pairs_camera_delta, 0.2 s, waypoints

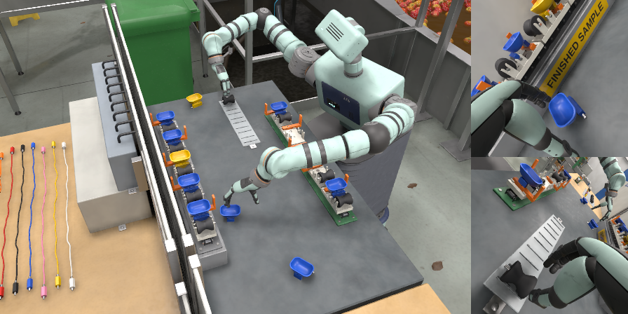R -47 -281 1747, 3 73 68, 32 64 -70, 37, tips 13 15 105, 18 64 105, 3 64 105. L 22 140 1290, 3 73 68, 100 -5 1, 77, tips 12 6 105, 17 -84 105, 3 -84 105. Base. Camera 1904, -2 -73 -68

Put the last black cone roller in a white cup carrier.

R: position x=+0 y=+0 z=+0 grip=+1 thumb thumb_x=+0 thumb_y=+0 thumb_z=+0 index index_x=+0 index_y=+0 index_z=+0 middle middle_x=+0 middle_y=+0 middle_z=+0 | L: position x=+0 y=+0 z=+1 rotation rx=-0.2 ry=+0.0 rz=+0.1 thumb thumb_x=+0 thumb_y=+0 thumb_z=+0 index index_x=+0 index_y=+0 index_z=+0 middle middle_x=+0 middle_y=+0 middle_z=+0 | base forward=+0 left=+0 turn_left=+0.0
